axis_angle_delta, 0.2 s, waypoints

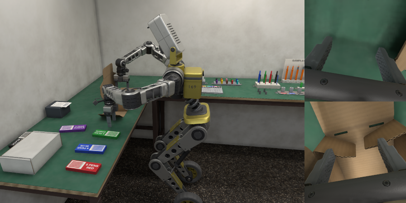R 457 -156 843, 2 0 -100, -100 1 -2, 73. L 407 255 785, 0 -1 -100, 1 -100 1, 74. Base. Camera -62 1448 1432, 16 -91 -38, -99 -17 -3

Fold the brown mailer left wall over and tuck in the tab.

right position: -0.3 0.0 -0.9; rotation: 0.02 0.97 0.23 1.4; gripper: 7.3
left position: -0.6 -3.4 1.3; rotation: -0.95 0.06 0.31 26.2; gripper: 7.7
base: 0.0 0.0 0.0
